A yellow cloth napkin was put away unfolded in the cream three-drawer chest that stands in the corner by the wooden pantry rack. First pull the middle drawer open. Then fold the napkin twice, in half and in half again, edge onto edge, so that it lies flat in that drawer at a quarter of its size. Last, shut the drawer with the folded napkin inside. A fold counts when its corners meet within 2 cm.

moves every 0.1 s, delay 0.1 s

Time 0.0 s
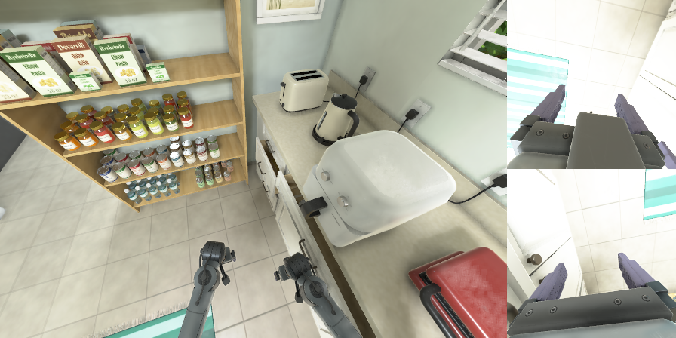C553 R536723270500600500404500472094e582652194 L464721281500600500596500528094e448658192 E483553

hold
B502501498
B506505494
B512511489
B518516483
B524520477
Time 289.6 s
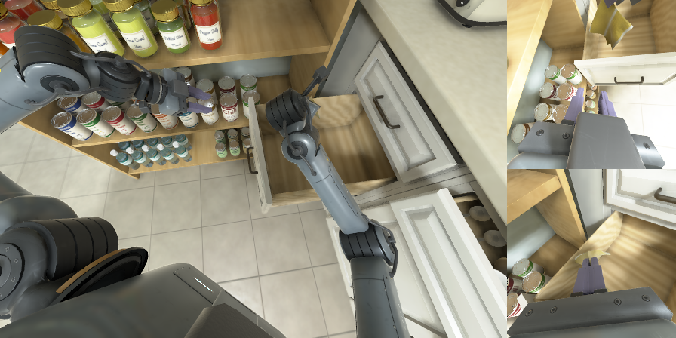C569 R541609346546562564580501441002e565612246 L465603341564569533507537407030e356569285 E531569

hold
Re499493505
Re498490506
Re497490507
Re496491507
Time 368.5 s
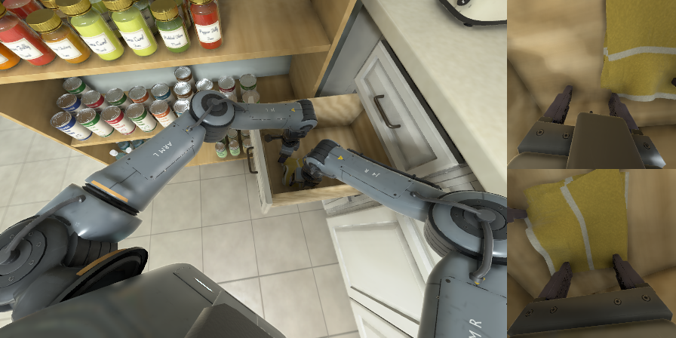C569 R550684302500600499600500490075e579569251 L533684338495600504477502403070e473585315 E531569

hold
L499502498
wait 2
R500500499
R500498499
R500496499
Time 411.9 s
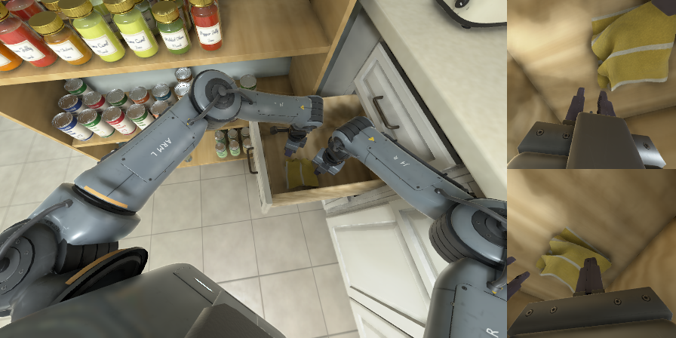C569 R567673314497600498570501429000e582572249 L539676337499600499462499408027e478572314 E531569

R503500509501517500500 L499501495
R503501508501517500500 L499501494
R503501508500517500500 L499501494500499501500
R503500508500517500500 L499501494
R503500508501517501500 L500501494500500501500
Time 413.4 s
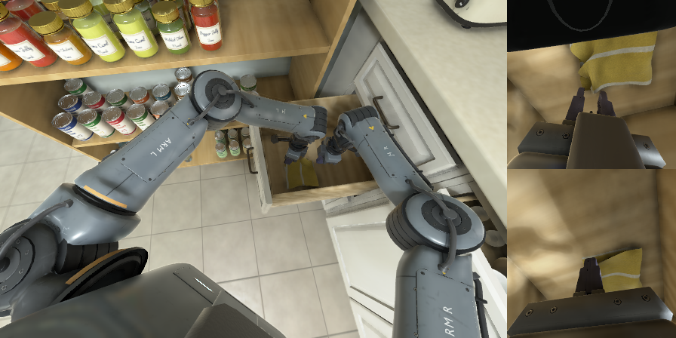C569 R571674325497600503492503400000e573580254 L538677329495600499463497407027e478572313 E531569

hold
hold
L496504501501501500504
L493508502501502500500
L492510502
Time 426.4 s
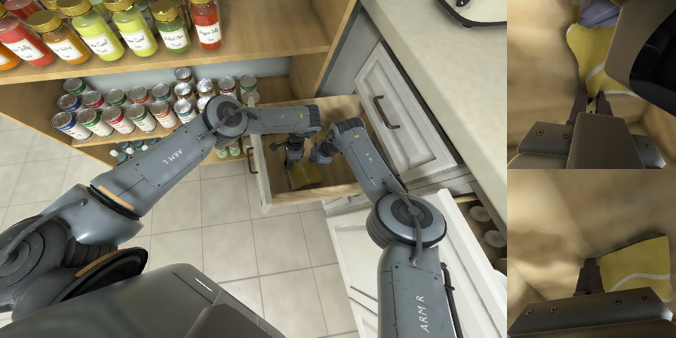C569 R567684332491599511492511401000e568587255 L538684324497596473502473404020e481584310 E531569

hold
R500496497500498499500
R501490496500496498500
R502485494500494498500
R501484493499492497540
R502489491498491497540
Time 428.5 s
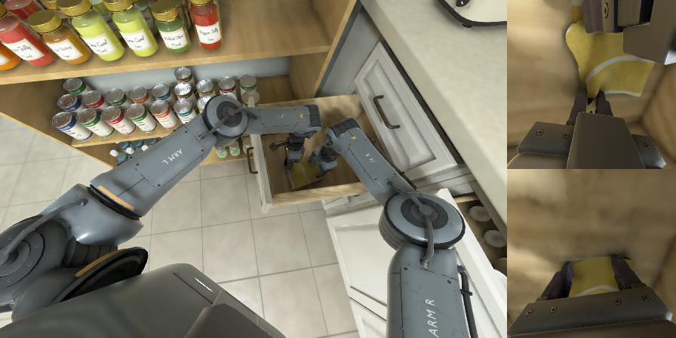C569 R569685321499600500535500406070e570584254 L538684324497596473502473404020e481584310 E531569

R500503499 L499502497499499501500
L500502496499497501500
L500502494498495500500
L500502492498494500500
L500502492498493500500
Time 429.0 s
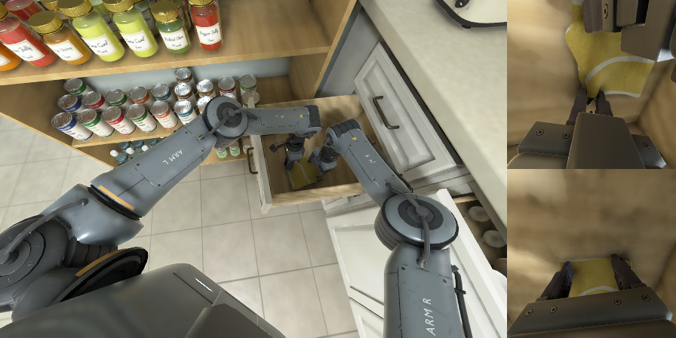C569 R569686322498600500535501406070e570585254 L538684323499596471508472404020e479585311 E531569

L501502491497493500500
L501502491497493500500
L500502492498494500500
L500502493498495500500
L500502494498496500500
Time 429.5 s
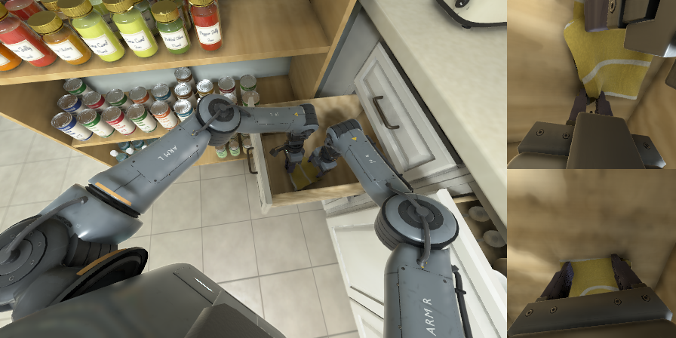C569 R569686322498600500535501406070e570585254 L539684319503595469520469407020e476586313 E531569

hold
hold
hold
L498502499500501500500
L497502502501502501500
L496502506501504501500
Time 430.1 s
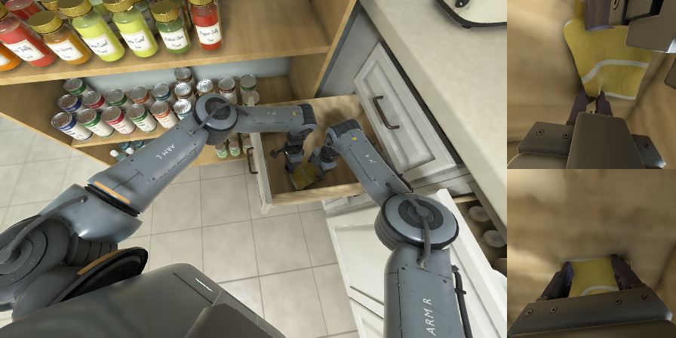C569 R569686322498600500535501406070e570585254 L539684319504595468521468407020e475586313 E531569

L495502509502505501500
L494503510502505501500
L494502510502505501500
L495500508503505501500
L495497507504504501500
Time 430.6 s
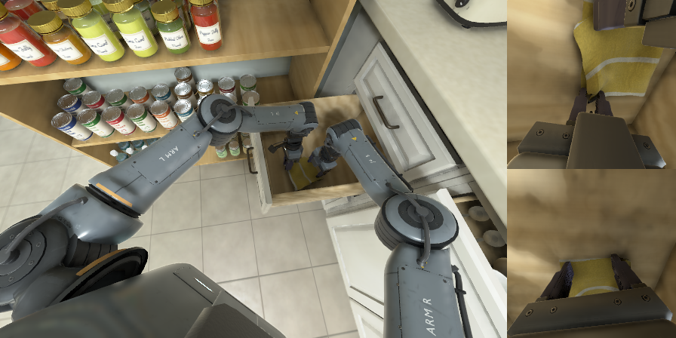C569 R569686322498600500535501406070e570585254 L537684324500596472512472405020e478585312 E531569

L497491505504502501500
L498486503505500501540
L499488500508499501540e491484509
L500491498509499501540
L501493495509499502540
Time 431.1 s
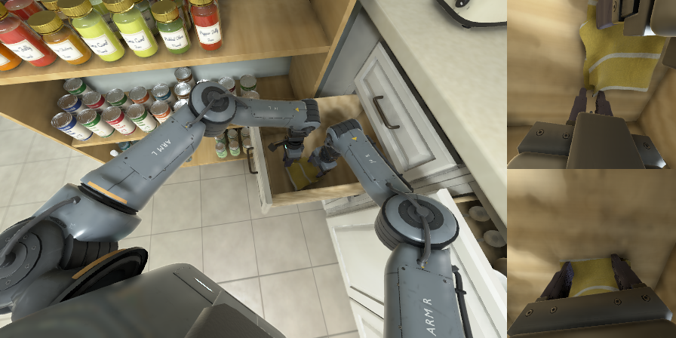C569 R569685322498600500535501406070e571585254 L536678325498599486512486402036e474578315 E531569

L501494495510499502540
L501496494511499502527
L501496495510499502500
L501496495508499501500
L500497497506499501500
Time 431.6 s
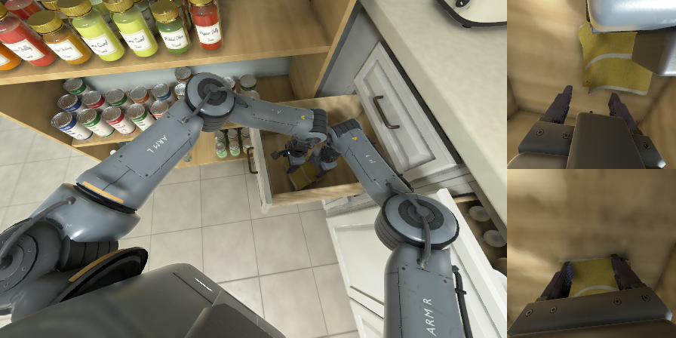C569 R569685322498600500535501406070e570585254 L537676323495600503514504401070e475574315 E531569

hold
L500500499
hold
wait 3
R499499498 L501500501499504499460
R499496497499500500500 L502499502499507498460
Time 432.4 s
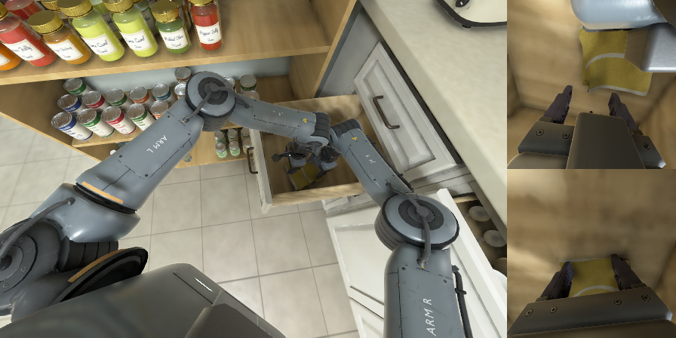C569 R569685321498600500535501406070e571585254 L537676323495600505512505401070e475574315 E531569

R500491498 L502498505498511497460
R500486499499500500500 L503498507497515496460
R500484499 L503498508497516496460
R499485498499500501460 L503499507497516496464
R498488496498501502460 L503499505497516496500
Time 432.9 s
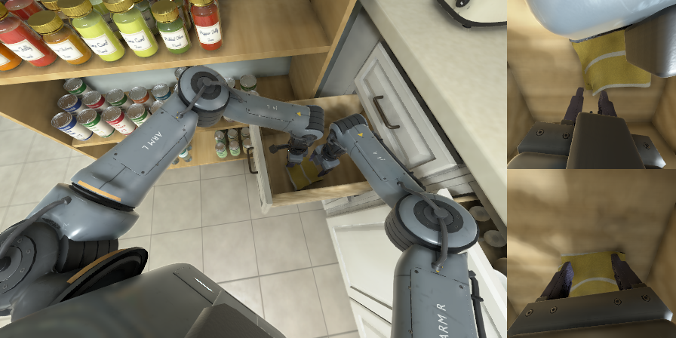C569 R569678320497600498535499406070e574580253 L539675326503600499483500402013e471572318 E531569

R496491495497502502460 L502500504497517496500
R493495493496504503500 L500501503497517496500
R491498491495505504460 L498502502497516496500
R490500490495505504460 L499503502497516496500e495496502
R490500490495505504500e498498501 L499503501497516496500
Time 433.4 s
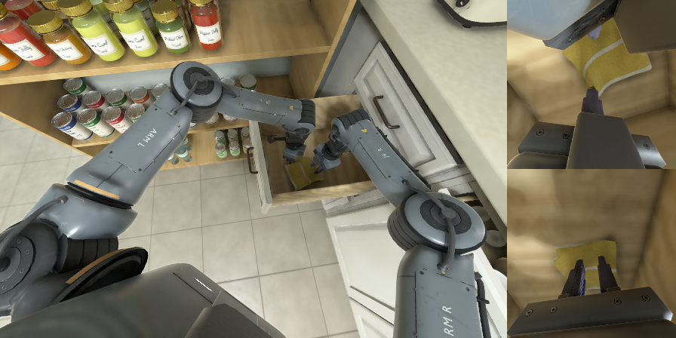C569 R565675316491599491528494404011e574579254 L539675328509599492455497411000e468570319 E531569

R491499490495505504500e497497503 L499502501497516496500
R490498491495504504500e497497500 L499502502497516495500
R489500490495505504500e500500499 L499503502497516495500
R490499490495505504500e500499500 L498502502497516496500
R491499490495505504500e500499500 L499502501497517496500
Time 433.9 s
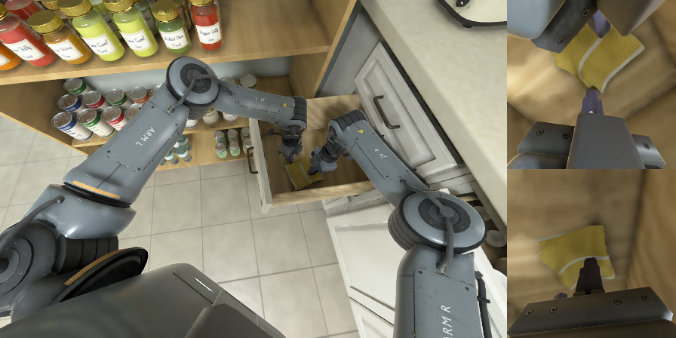C569 R559675311482597483520487403000e573579254 L538676329513598483429497429000e466570320 E531569

R491499491495505504500 L499502501497517496500
R491500491495505504500 L498502502497515496500
R491501491496504504500e502499499 L498503501498514497500
R493504493498502503500e503498500 L499505500499510498500
R496507495499501501500e502501499 L501507498499505499500
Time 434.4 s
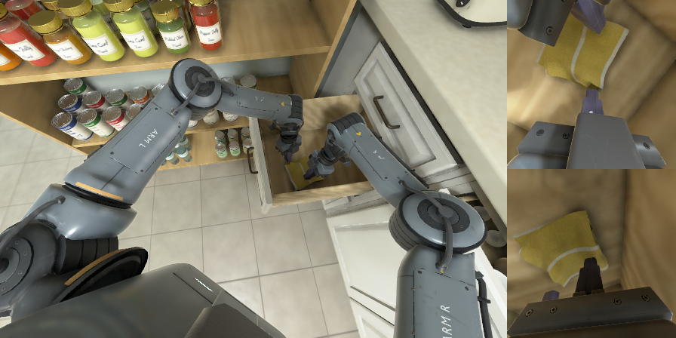C569 R554677306474594478513481403000e574579254 L537679329514596475412500452000e468571319 E531569

R497510497499501501500e499505499 L501509498
R497510498 L501508498
R496509499 L501507498
R497510498 L501508498
R497511498 L501509498
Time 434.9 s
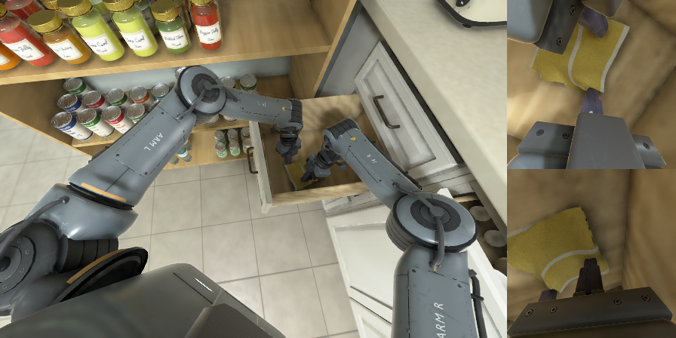C569 R552681305473594477513480403000e573582254 L538683328513596474412499452000e469574318 E531569

R498510498501500499500 L501509498
R498510498 L501507498
R499509497500500500500 L501505498
R499504498
Le499507500
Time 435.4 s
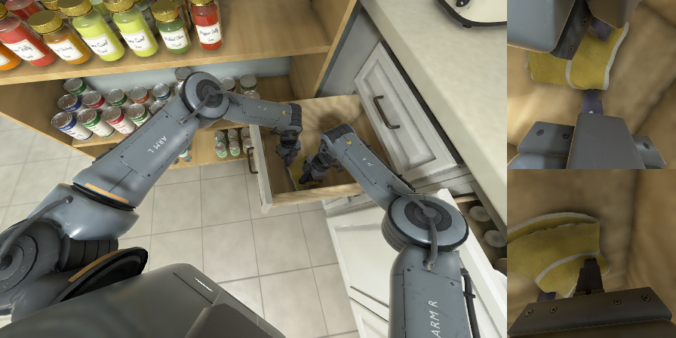C569 R552684304474594478513481403000e573584253 L538685328513596475412499452000e470576318 E531569

hold
L500503498
hold
L500502498
L499500498500499499540
L499497498500498499540
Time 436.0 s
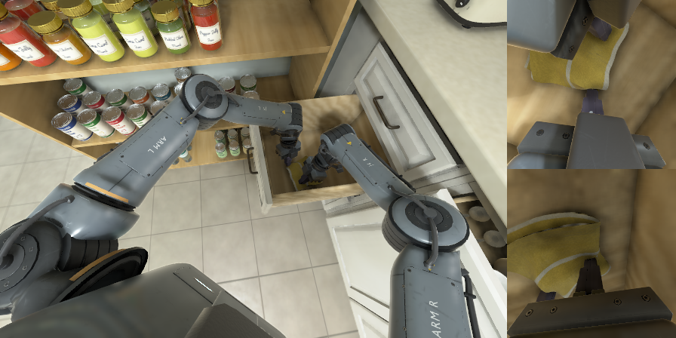C569 R552684304474594478513481403000e573584253 L538685327514596475412500452000e469577318 E531569

L498494499500498500540
L498492500499498500540
L498492500499498500533
L497493500500498500500
L497494499500498500500
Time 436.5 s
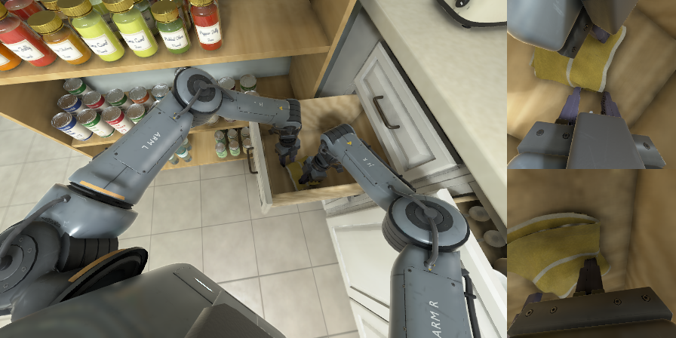C569 R552684304474594478513481403000e573584253 L537681327515596475415500448045e466575320 E531569

L498495499500498500500
L499496499
L499498500500499500500
hold
hold
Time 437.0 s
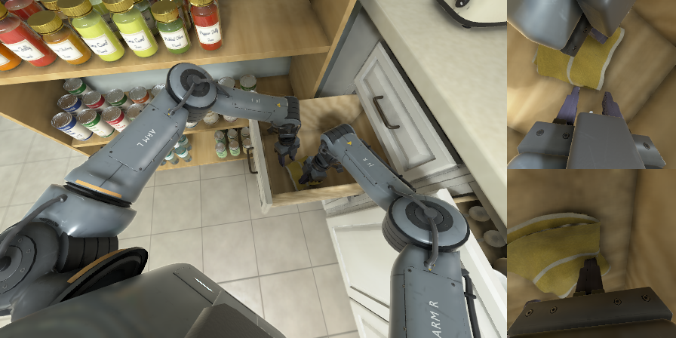C569 R552684304474594478513481403000e573584253 L537680328516596475416500446045e464574321 E531569

hold
hold
hold
L500501498
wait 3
L499500498500500501485
L498500496499500501500
L497500493499500501500
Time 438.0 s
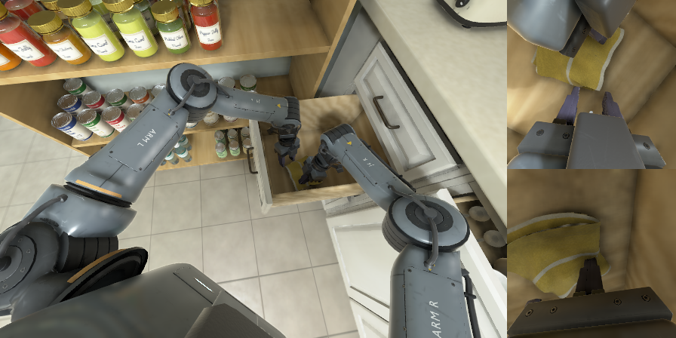C569 R552684304474594478513481403000e573584253 L536680326515596475416499446045e464574321 E531569

L496500492499500502500
L497500491498500502500
L498501491498500502500
L498503493
L499506495
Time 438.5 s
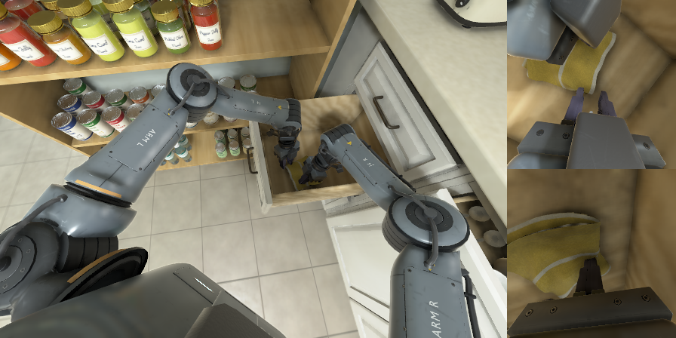C569 R552684304474594478513481403000e573584253 L535680322512595473416495446030e465574321 E531569

L499508496500500501500
L500509497
L500509497
L500509497
L500507498
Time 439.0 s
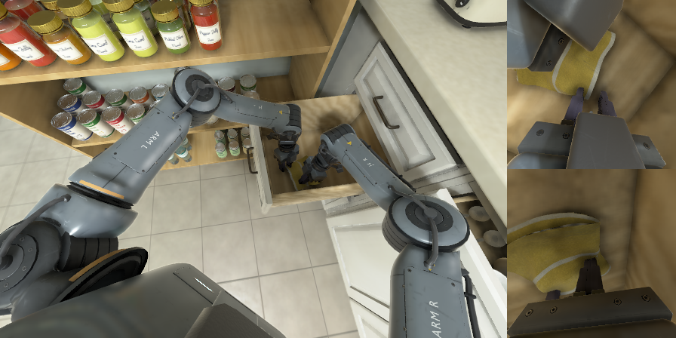C569 R552684304474594478513481403000e573584253 L535684321511596473416494446030e466577320 E531569

L500504498
L500504497
L500504495499499500500
L501504493499498500500
L500504492499498501500
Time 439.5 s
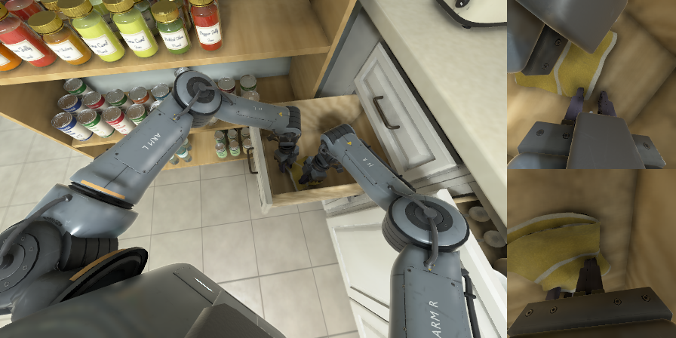C569 R552684304474594478513481403000e573584253 L536685321512596473416495445030e465578320 E531569

L500504491499498501500
L500504491
L500504491499498501500e502499499
L500503491499498501500
L499503492
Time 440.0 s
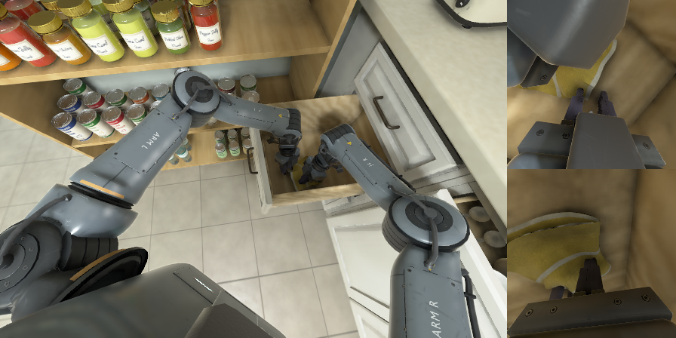C569 R552684304474594478513481403000e573584253 L537684318513596474419495441030e465576320 E531569

L499504493499499500500
hold
hold
hold
L498503498499501501500
L497503500
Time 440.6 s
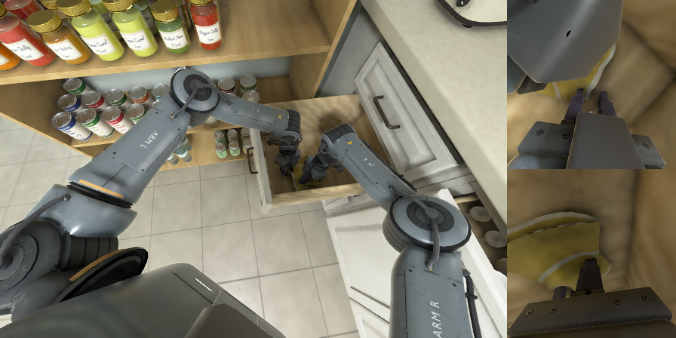C569 R552684304474594478513481403000e573584253 L537684317514596474419496441030e465577320 E531569

L496503503499502501500
L495503506499503501500
L495503507500503501500
L495503508500503501500
L495501507
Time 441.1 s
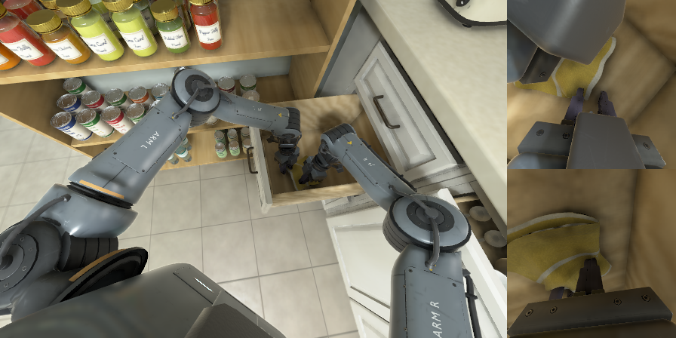C569 R552684304474594478513481403000e573583253 L536684320512595473417495445030e466576320 E531569

L495499506501500501500
L497494504502497502500
L499490503502495502515
L500489502502495502500
R499501499 L499489502502496502500
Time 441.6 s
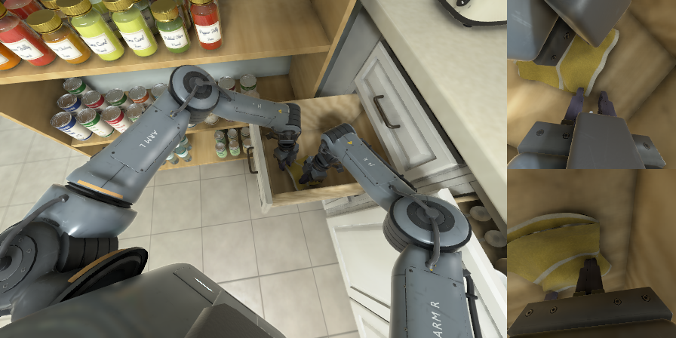C569 R552684304474594478513481403000e573583253 L534681323511596476419495441030e465573321 E531569

R500499499 L500493502501497501500
R500498499 L500497500
R501497498
R502497497499499500500 L500500500
R502498496
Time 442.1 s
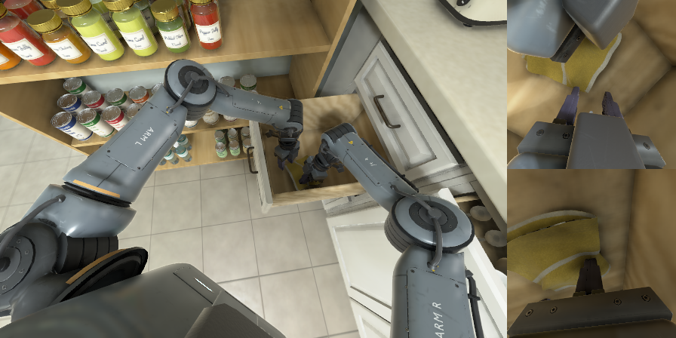C569 R552683303474594477513480403000e574583253 L535678323511597477422494438045e464572321 E531569

R502499496499499499500
R502500494498498499500
R502501494498498500500
R502501495498499500500
R502502496
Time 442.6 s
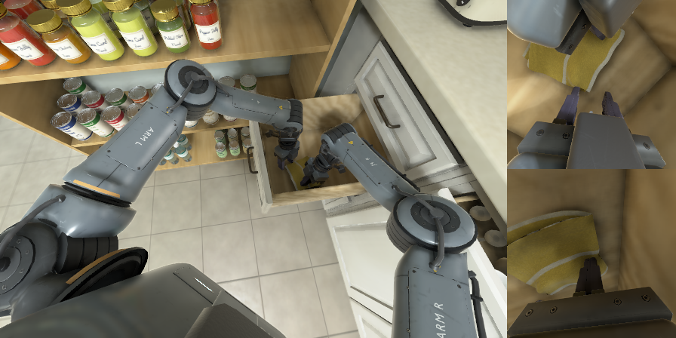C569 R553682301475593474516477404000e574582253 L535679323511597477422494438045e464572321 E531569

R501503498
R500503499
R500502499
hold
hold
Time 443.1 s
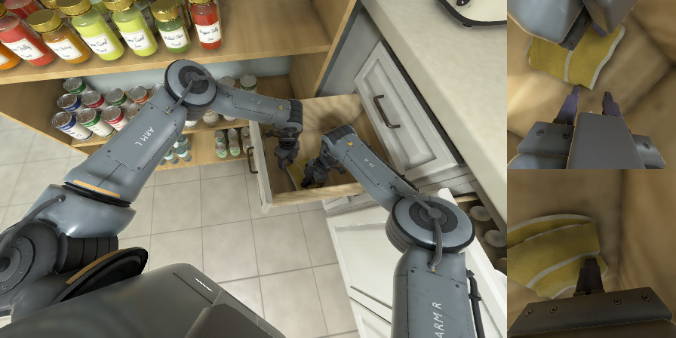C569 R553683300475593473516477404000e574583253 L535679323511597477421494438045e464572321 E531569

L500500500500496501490
L501500500499493503500
L501500501498489504500
L502499501497486505500
L501499502497484506500
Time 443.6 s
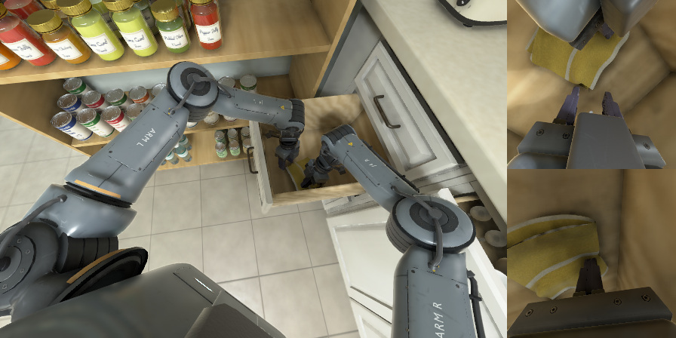C569 R554683300475593473516477404000e574583253 L535678324509597476433488427035e466574320 E531569

L501499502498484507500
L502499501498485506500
L502500501497485506500
L501500501497484506500
L502499501497484506500
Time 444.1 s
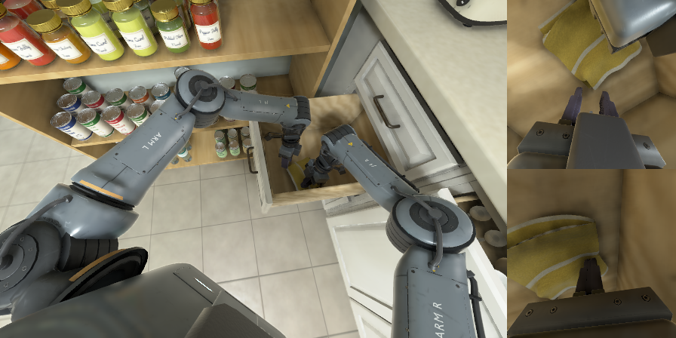C569 R554683300475593473516477404000e574583253 L536678325505596474460478411035e470577318 E531569

L502499501497484506500
L502500501498485506500
L501500501498485506500
L501499502497484506500
L502500501497484505500
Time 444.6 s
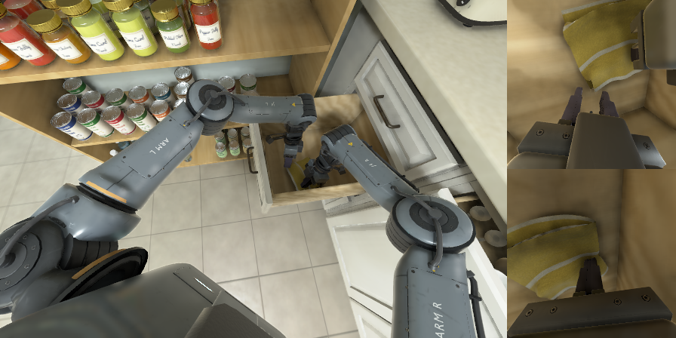C569 R553683300475593473516477404000e574583253 L537678325502595470488471405035e475580315 E531569

L502503500498484504500
R499501500499500500500 L503506499498484502500
L503508499498484501500
L502509498498484500500e488507505
L503509498499484499500
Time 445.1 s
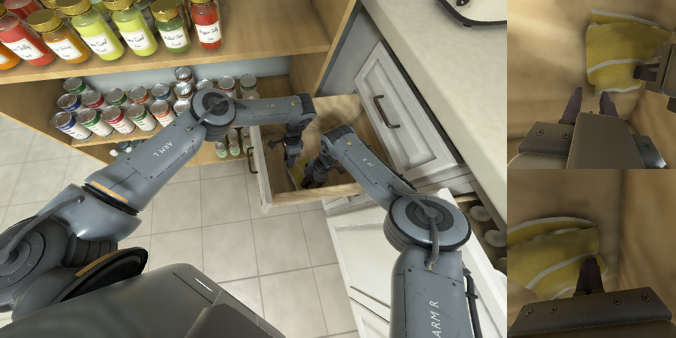C569 R553684300475593472516476404000e573583253 L538681325508594467522466409035e472585315 E531569

L503507496499489499500
L502505495499494500500
L501502496
L500501497
R500500500
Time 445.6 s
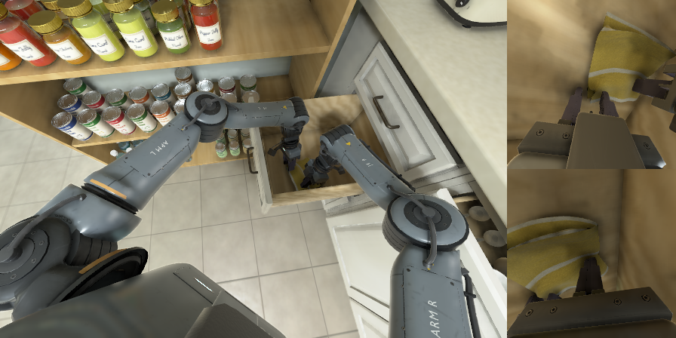C569 R553684300475593472516476404000e573583254 L539684323513594467533465412035e469587317 E531569

hold
hold
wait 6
L501500498499499500500
L501500496499498499500
L500500495499498499500
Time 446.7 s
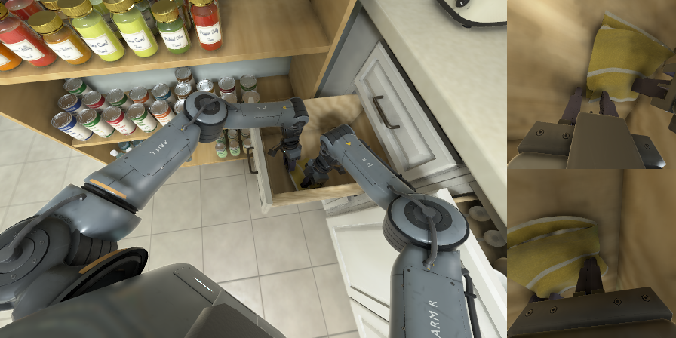C569 R553684300475593472516476404000e573583253 L540684322514593467534464413035e468588317 E531569

L500500495498499499500
L501499495497499499500
L501498496496499498500
L500498497494499497500
L500498498493500497500
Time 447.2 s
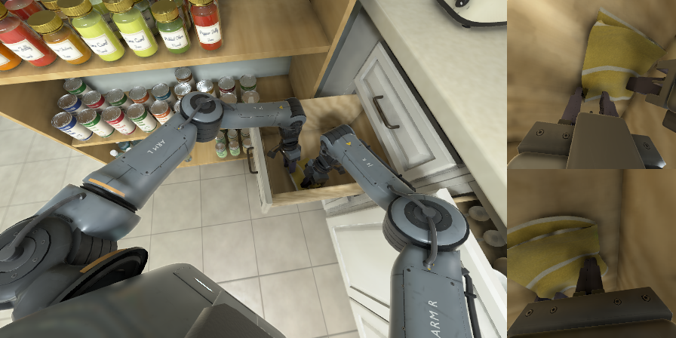C569 R553684300475593472516476404000e573583254 L540683320517590461534457416035e466589318 E531569

L501498498493500497500
L502498498492500497500
L501497498492500497500
L500497498493500497500
L501498498494500497500
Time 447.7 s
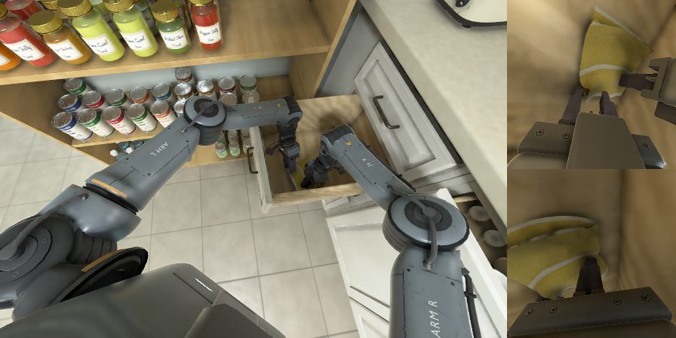C569 R553684300475593472516476404000e573583253 L540681319522583448531444423035e468591316 E531569

L502499497495500497500
L502500496496500498500
L502500496496500499500
L502500496497500499500
L502501496498500499500
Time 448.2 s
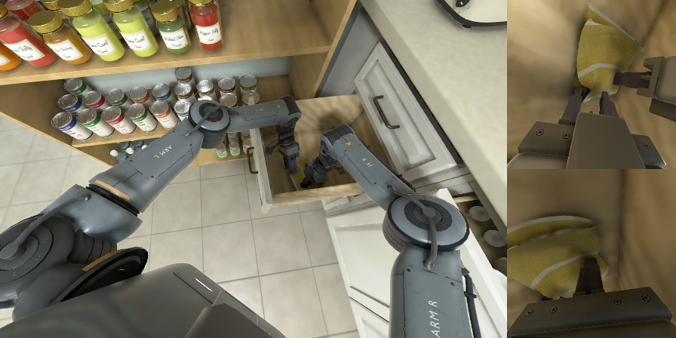C569 R554684300475593472516476404000e573583253 L541681317525577442529437428035e470592315 E531569

L501501497498500499500
hold
hold
hold
L499499502502500501500
L498498505504500502500
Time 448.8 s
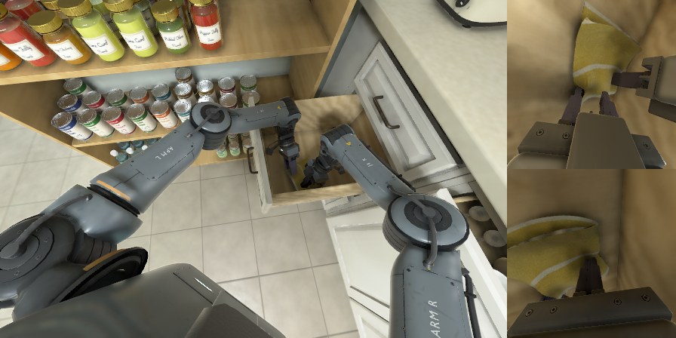C569 R553684300475593472516476404000e573583254 L541681316525577442529436429035e470593314 E531569

R500499500 L497497509506500503500
R500497501 L496496510508500503500
R501491501 L497495509509500504500
R502487502 L498494507509500504500
R504485504 L500493505509500504500
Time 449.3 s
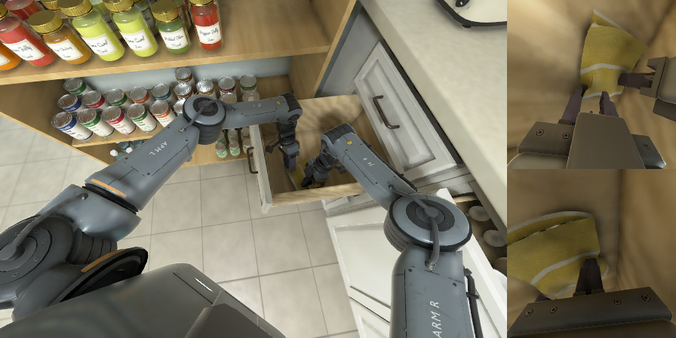C569 R554681300475593473516476404000e574581253 L540679321521585452532448421035e467588317 E531569

R506485506501499499540 L499494505509500504510
R510489511504498497540e502487501 L499496504509500504500
R516494516507496495540 L500498502509500505500
R521497520510495494540 L501499500509500505500
R523498523512495493540 L501499500508500504500
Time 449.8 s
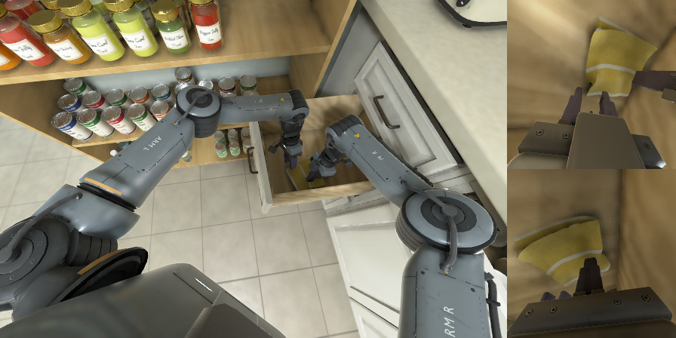C569 R560675307482596479519482403000e575575253 L540677323513594468536465413045e467584318 E531569

R523498524512495492540 L500500501508500504500
R522498524511495492540 L500500501508501504500
R517499519509496494537 L500500501506501504500
R513499513507498496500 L500499500504500503500
R507499506504499498500 L501499500503500501500
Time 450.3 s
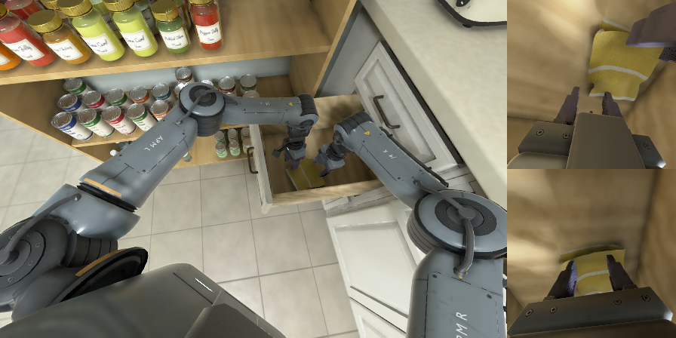C569 R571675318495600497526499403069e577573252 L540677323506598481537480409045e470582317 E531569

L500500500
hold
hold
L501502500498497499500
L503505499497494499500
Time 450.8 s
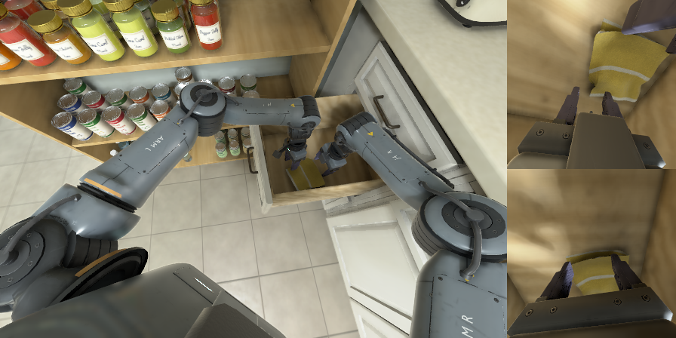C569 R572674319496600500527501404070e578573252 L540676323506598483538482409045e469582318 E531569

L505508498496491498500
L507510497495489496500
L506511498494489496500e495510501
L506510499494490497500
L506507498496493498500
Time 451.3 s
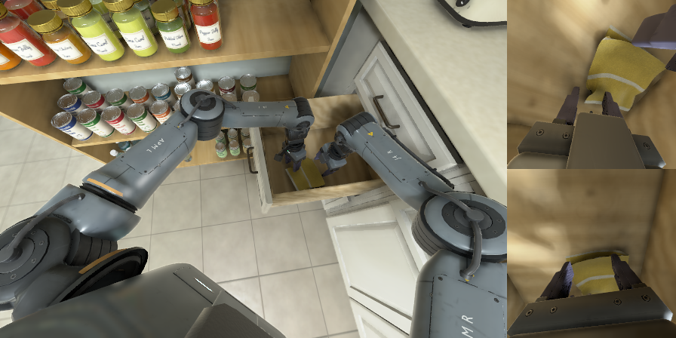C569 R572674319496600500527501404070e578573252 L543682322515595475554470421045e468588317 E531569

L505505496498496499500
L505502495500498499500
L504501495
L503500495500500500500
L504499495
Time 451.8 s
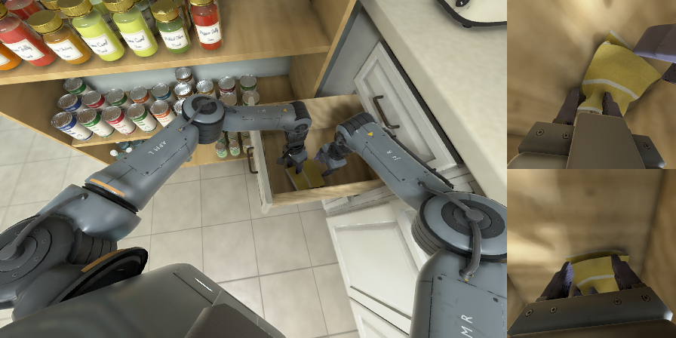C569 R572674319496600500527501404070e578573252 L545683320518595474556469424045e468590317 E531569

L504498496
L503497497
L502495497
L502494498
L502494498
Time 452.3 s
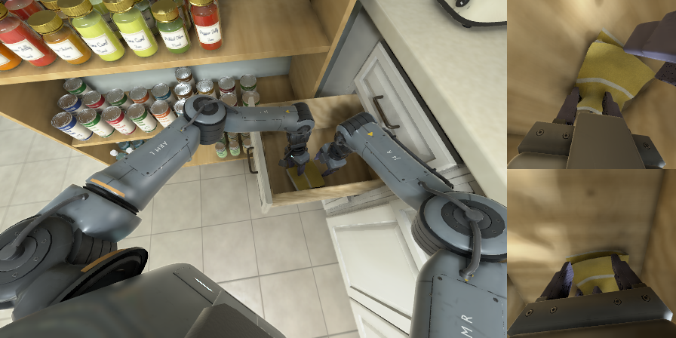C569 R572674319496600500527501404070e578573252 L547682318518595474556468424045e469589316 E531569

L502494497
L501495497
L501495498
L502495498
L502495498
